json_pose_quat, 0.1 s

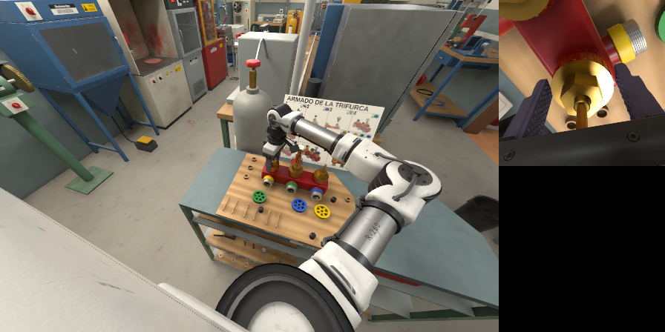R 740 140 96, 0 0 -100, -98 18 0, 65. Base. Camera 244 32 599, 63 28 -72, 40 -92 0
{"arm": {"position": [0.740, 0.140, 0.096], "rotation": [0.001, 0.639, -0.769, 0.000], "gripper": 0.065}, "base": [0.000, 0.000, 0.000]}

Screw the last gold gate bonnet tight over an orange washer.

{"arm": {"rotation": [0.001, 0.683, -0.730, 0.001]}}
